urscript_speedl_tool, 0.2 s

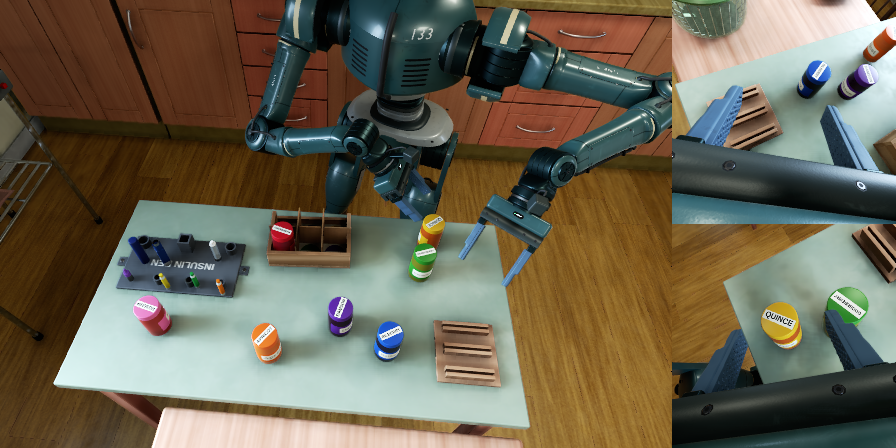R 201 746 625, 68 69 -26, -35 0 -94, 76. L 281 669 410, -49 64 -59, -77 -1 64, 76. Base. Camera 909, 1 80 60, 100 -1 0

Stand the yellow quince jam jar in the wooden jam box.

speedl(in_tool([-0.002, -0.016, 0.122, 0.02, -0.10, -0.04]), a=5) # right
rq_move(79) # right
speedl(in_tool([-0.042, -0.123, -0.006, 0.17, 0.00, -0.15]), a=5) # left
rq_move(78) # left
set_base([0.000, 0.000, 0.00])
